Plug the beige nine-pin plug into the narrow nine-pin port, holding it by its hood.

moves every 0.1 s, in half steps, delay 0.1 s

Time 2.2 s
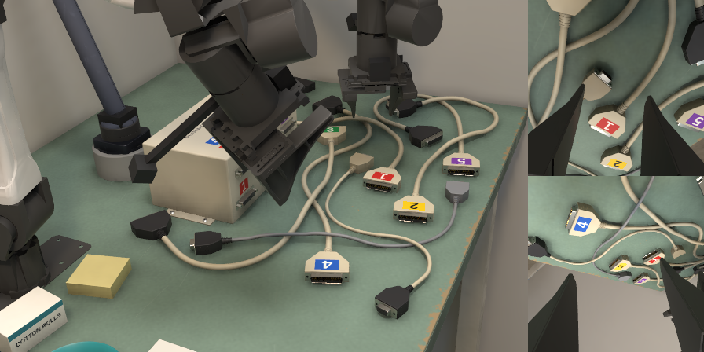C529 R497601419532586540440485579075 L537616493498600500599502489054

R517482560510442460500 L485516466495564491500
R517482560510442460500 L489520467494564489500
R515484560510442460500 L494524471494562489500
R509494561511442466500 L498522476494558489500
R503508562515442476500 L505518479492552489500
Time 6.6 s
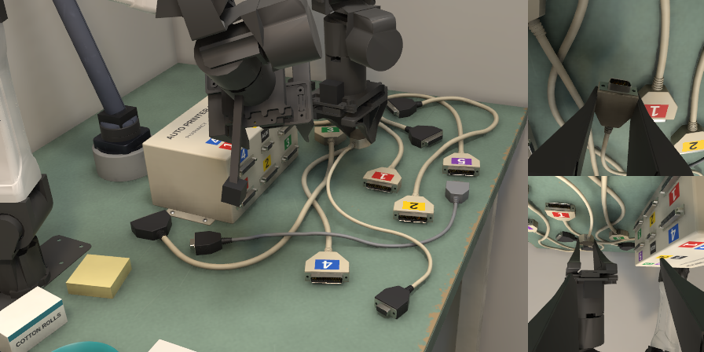C529 R501600442519567572402515513075 L533622486499600497577498436031

L487488482502470498500
L478488475502454498500
L472492472504444499500
L468498476506438501500
L469498480508434501500
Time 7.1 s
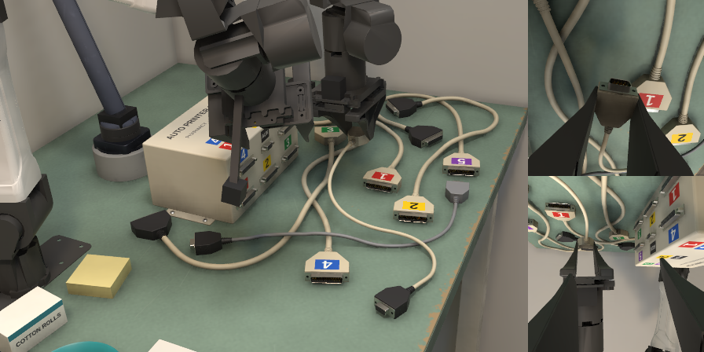C529 R501600442519567572402515513075 L531620483501600495585497447031

L469496482506434501500
L469496480506434499500
L469496480506434499500
L469498480508434499500
L469498480508434499500
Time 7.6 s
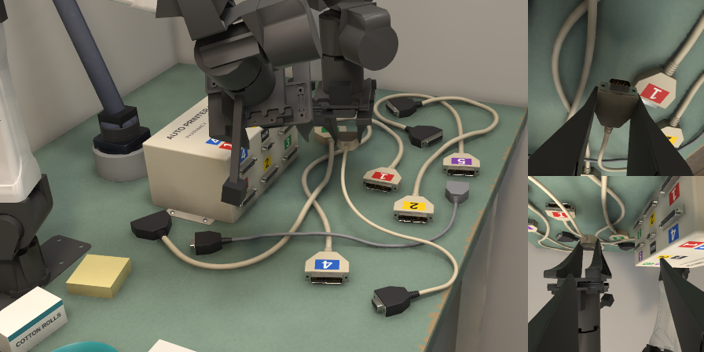C529 R501600442519567572402515513075 L526619478500600495598499480031

L467498481508434499500
L467498481508434499500
L467498481506434499500
L467500481506434499500
L467500481506434499500
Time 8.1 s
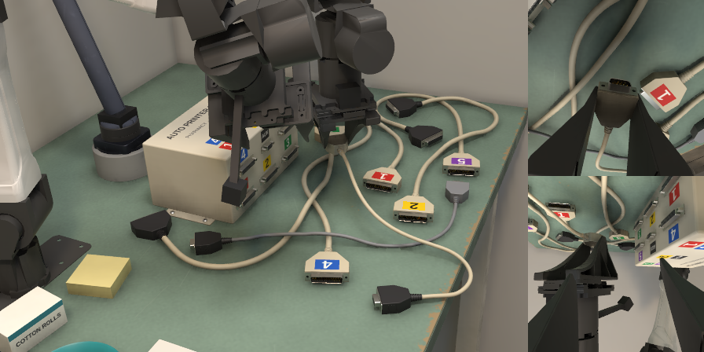C529 R501600442519567572402515513075 L521618474501600496599500515031

L465502481508436499500
L465502479508436499500
L463504481506436499500
L461504483506434499500
L461496485502434500500
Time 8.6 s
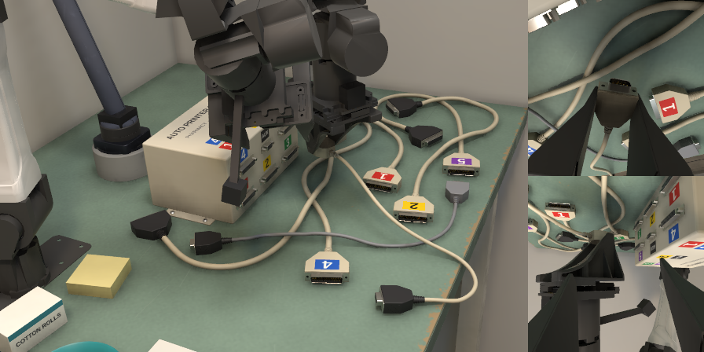C529 R501600442519567572402515513075 L515617471500600497588501548031

L460490488498434498500
L454488491496436501500
L459488496496448503500
L469486498
hold
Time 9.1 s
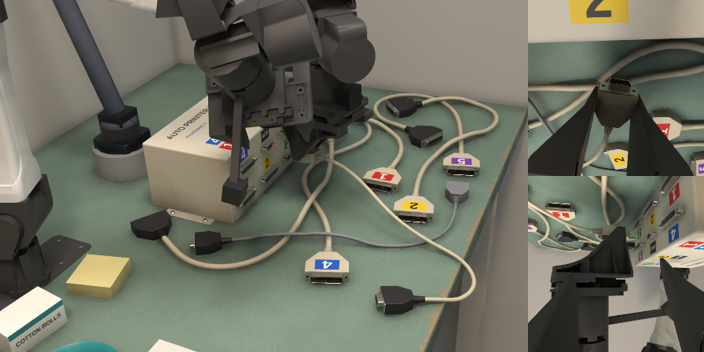C529 R501600442519567572402515513075 L508618469500600501568499573031

hold
hold
hold
R484490486504498501500
R471484466504498499500 L493482495492496497500
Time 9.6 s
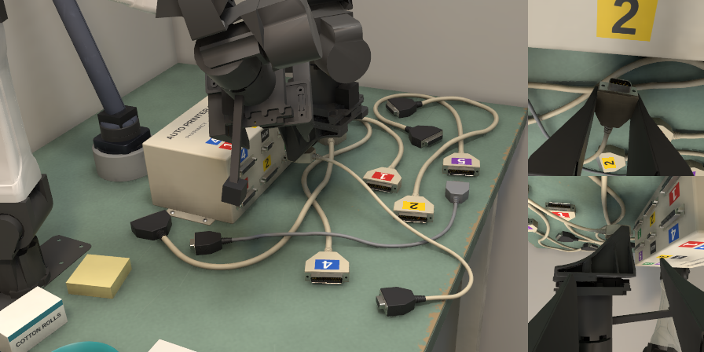C529 R501600442519567572402515513075 L507617469499600499560501580031

R465484457 L486482498492488497500
R466484461504498497500 L476480502492478499500
L470478502492474499500
L470478500492476499500
hold
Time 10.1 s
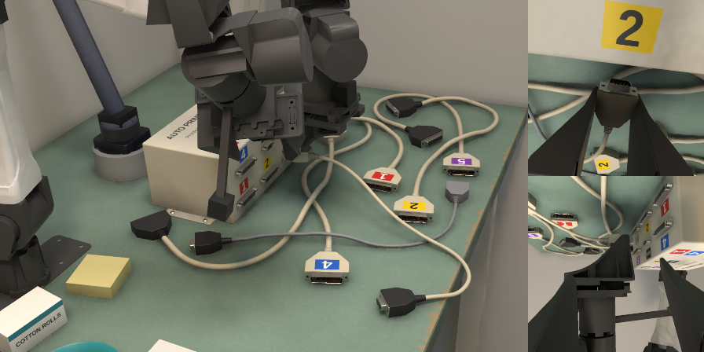C529 R498600435519567572402513514075 L505617470499600499554501584031

R489482506 L483482494
L489484494492492497500
hold
hold
hold
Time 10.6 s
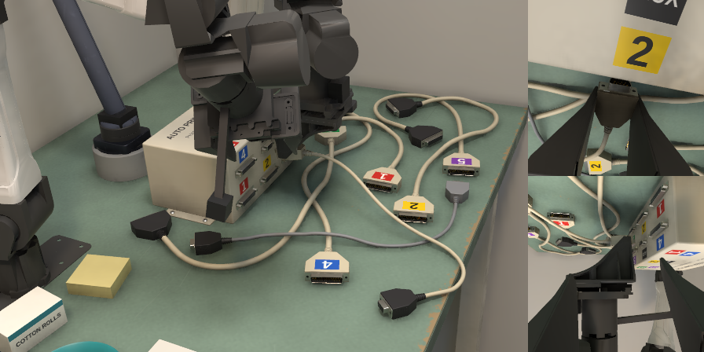C529 R497600435518567572402514512075 L503617470499600499549501587031

hold
L492484499
L490484501
hold
L490484499
hold
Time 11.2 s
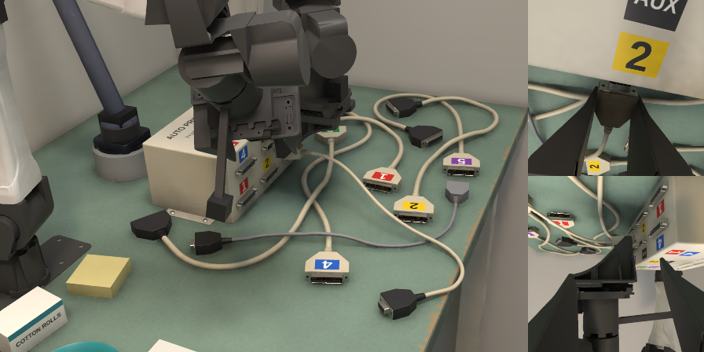C529 R497600435518566572402514512075 L503617471499600499548501588031

hold
hold
L490486499494502499500
L486486502
hold
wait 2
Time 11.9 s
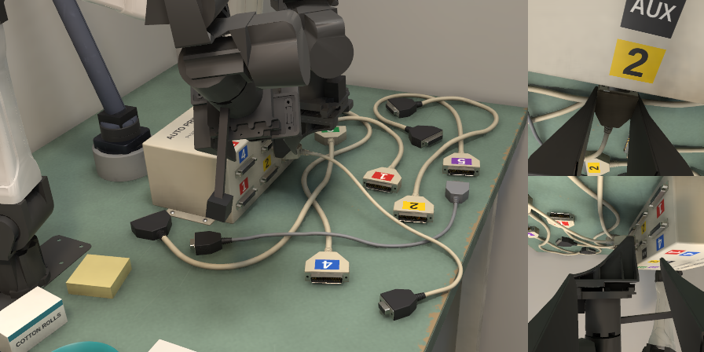C529 R497600435518566572402514512075 L502617471499600499549501587031

L492484497
hold
hold
L490482498492500501500
L486482498490500501500
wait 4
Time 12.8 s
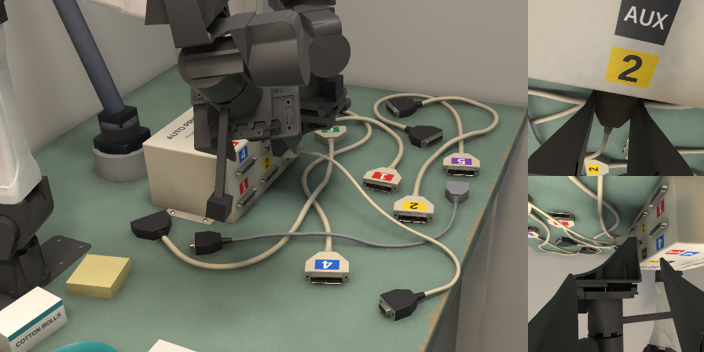C529 R497600435518566572402514512075 L501617472499600499549501587031

hold
L487484494490500503500
L485484492
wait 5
L485484494490502503500
L481484497
L479484497
L478484499
L473482506495504505500
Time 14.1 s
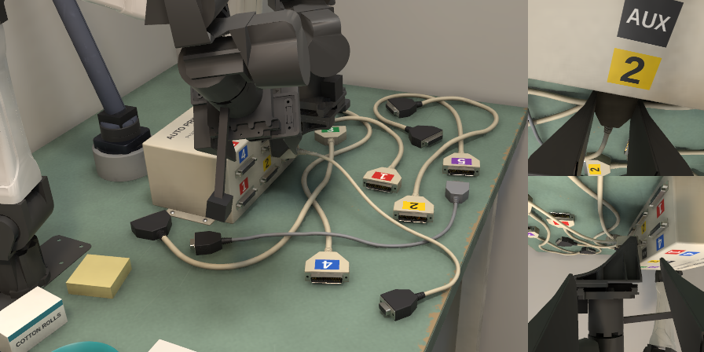C529 R497600435518566572402514512075 L501617472498600498549502587031

L467480511497504508500
L465480511
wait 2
L453480525506504515500
L439478539515506522500
L425476555522506529500
L411474570532506536500
L399470584540506541500
L385464596545506548500
L362456593547504558500
L339448584545502570500
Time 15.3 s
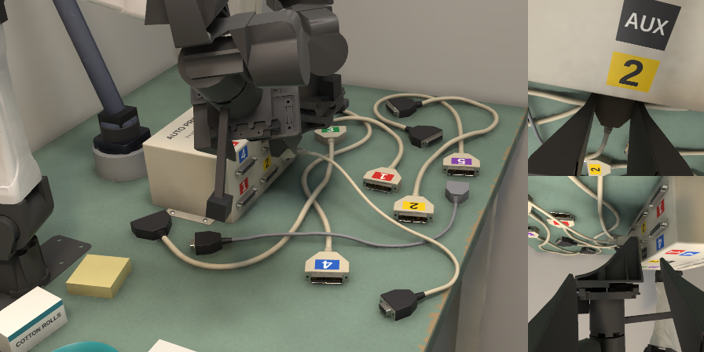C529 R497600435518566572402514512075 L500617473498600499550502586031

L317440577542500581500
L296432572542498591500
L273422568539496601500
L253412565539496612500
L245408566539494614500
L239404567539494616500
hold
L245406566
L266418557533496602500
L292432545526498591500
L319444535520500578500
L348454524514500565500
L375466514510502551500
L404476504504502538500
L434484494498502525500
L465490483494500511500
L498494472490500498500
L525496464486498486500
L529496465486498484500
hold
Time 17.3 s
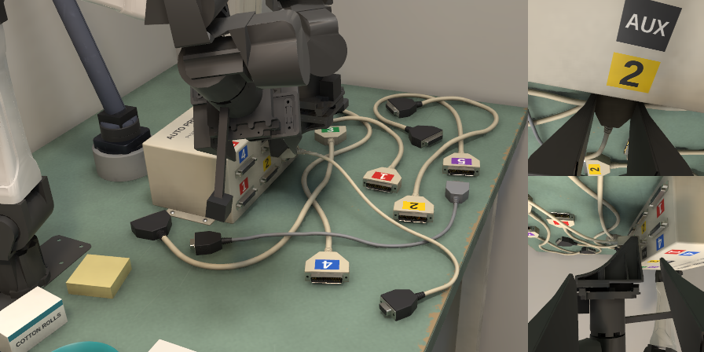C529 R497600435518566572402514512075 L501617472499600498549502587031

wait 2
L513494480
hold
L510494484493500493500
L506490501497502494500
L501486522503506495500
L500486530505506495500
hold
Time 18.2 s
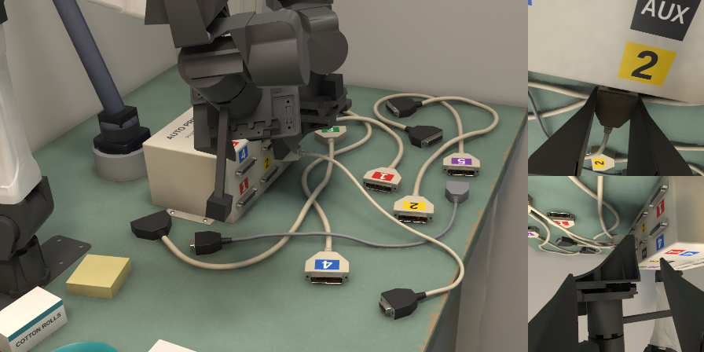C529 R497600435518566572402514512075 L502617470502600495549503587031

R492484503
hold
hold
hold
L501482518499500496500
L499480518499496496500
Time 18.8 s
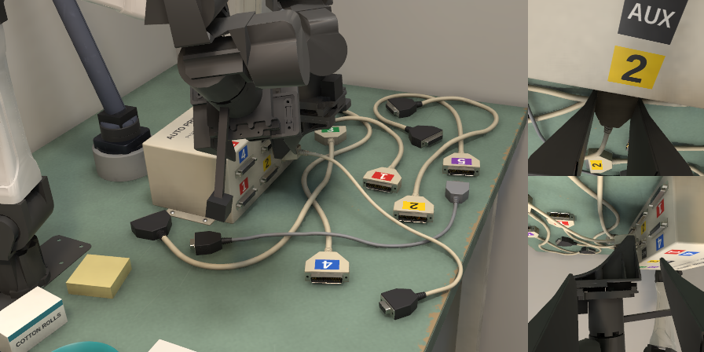C529 R497600435518566572402514512075 L502617472502600497550501587031

hold
hold
L500482514
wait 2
L498484500494496499500
L497482490488496500500
L496482486
hold
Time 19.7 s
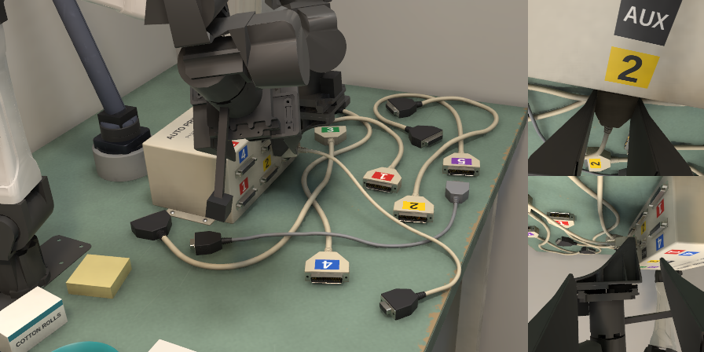C529 R497600435518566572402514512075 L502616472502600496549502587031

hold
hold
L497484492490498501500
hold
hold
L493484495
L491484495
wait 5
L491486495490498503500
L489486496
hold
L489484496
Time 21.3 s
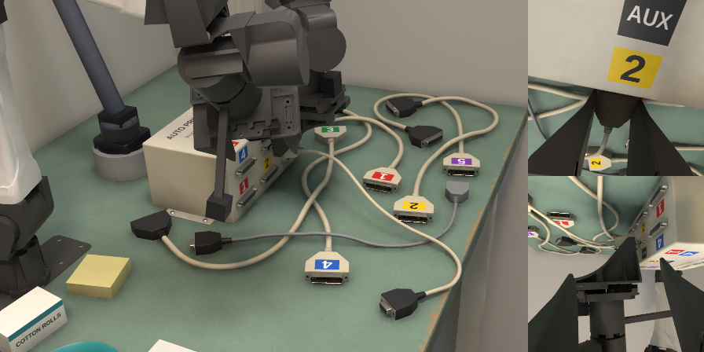C529 R497600435518566572402514512075 L502617471502600495549503587031

hold
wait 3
L488484498490498503500
L486484500491498505500
L482484501
L480482501
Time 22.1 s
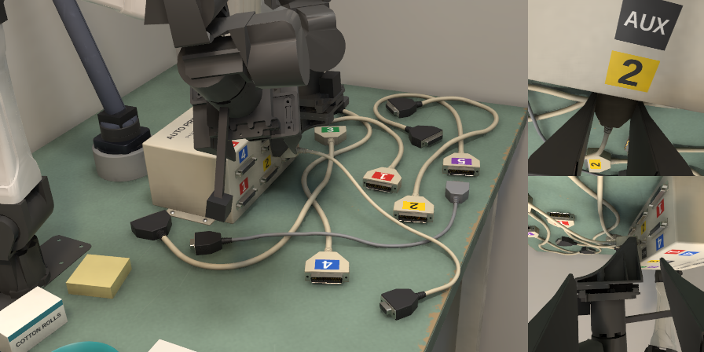C529 R497600435518566572402514512075 L501617472501600495549504587031

L473482506495500509500
L468482513498500510500
L468482515
hold
hold
L464484519506502515500
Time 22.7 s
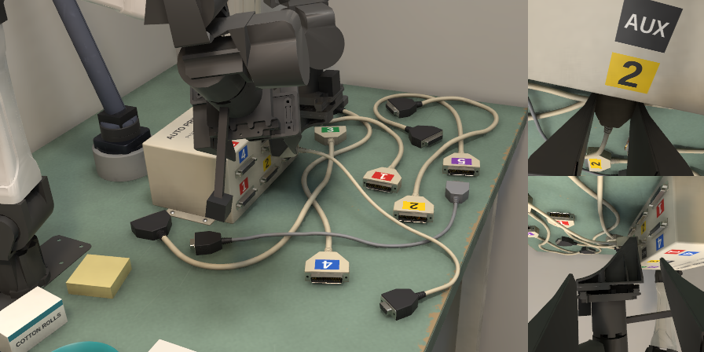C529 R497600435518566572402514512075 L501616472501600494549505587031

L459486526515504518500
L454486533524506523500
L448486542530508526500
L432482557537508533500
L414474573540508541500
L398468588543508548500
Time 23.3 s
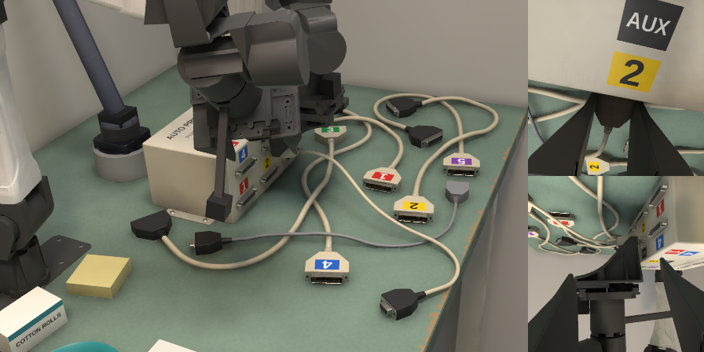C529 R497600435518566572402514512075 L500617473499600499549501587031

L377460599549508556500
L346448593546506568500
L310436585543502585500
L275422578541500599500
L244408574539498614500
L232402572540496619500
L224396573540496623500
L226396573
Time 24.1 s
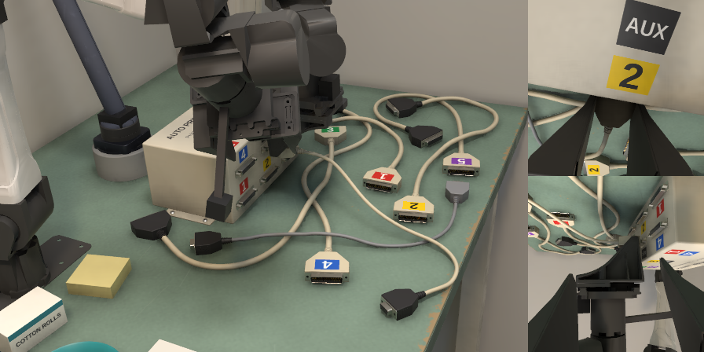C529 R497600435518566572402514512075 L498616473497600500550502587031

hold
L233396568538492622500
hold
hold
L262414557532494608500
L289430547526496595500
L317444537518498580500
L346458525512500567500
L378466512508500553500
L411474499502502538500
L444482488498502525500
L476488477491500509500
L509490468487500496500
L537492460484498484500
L543492459483498482500
L541492462
hold
hold
L517492479491500491500
L503492493498502498524
L499492496
L500494498498502500500
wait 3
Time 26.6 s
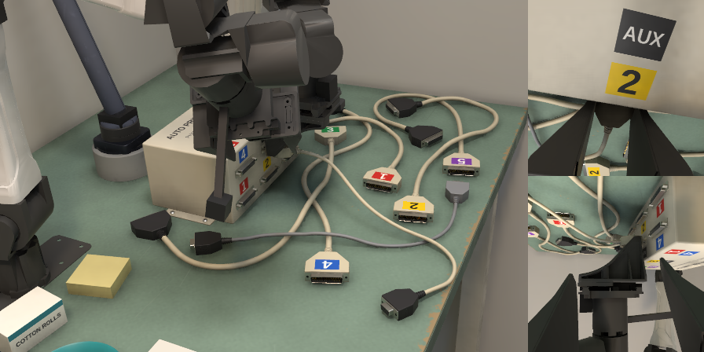C529 R497600435518566572402514512075 L500617473499600500549501587038

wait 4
L502492498
L503476495
L505458493
L513428490498500498500
L519408489
L516422498
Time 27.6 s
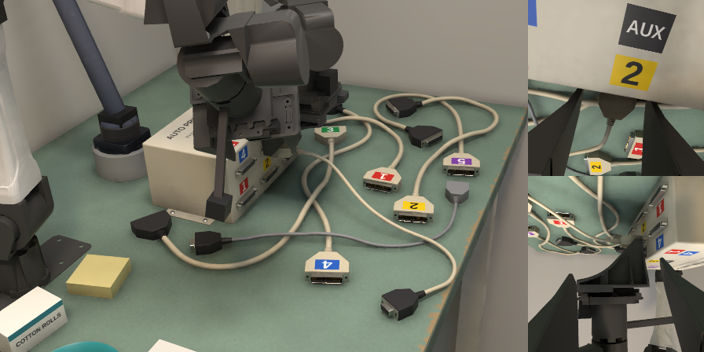C529 R497600435518566572402514512075 L500613472499600498549502587055

hold
hold
hold
hold
hold
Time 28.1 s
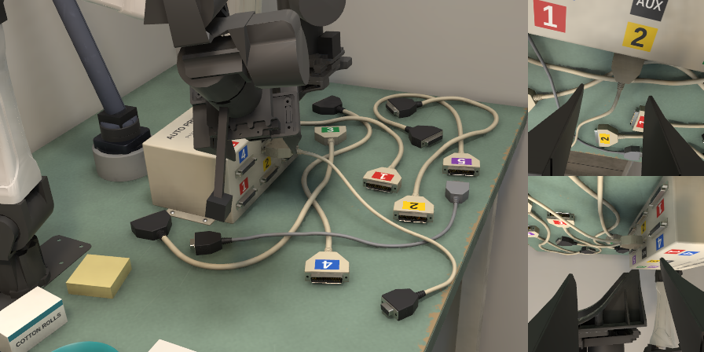C529 R497600435518566572402514512075 L501602470500600495549504587055

hold
hold
hold
hold
hold
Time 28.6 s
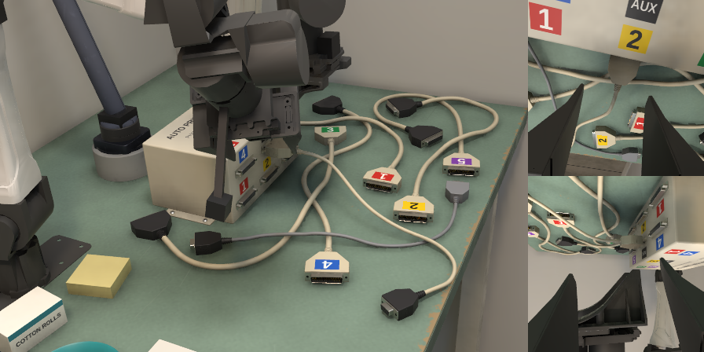C529 R497600435518566572402514512075 L501602471500600496549504587055

hold
hold
hold
hold
hold
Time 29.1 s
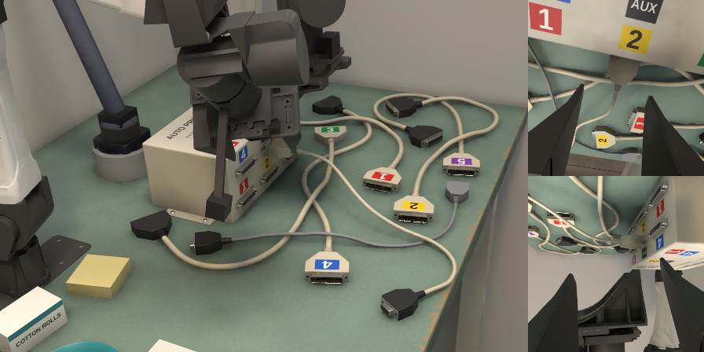C529 R497600435518566572402514512075 L501602471500600496549504587055

done
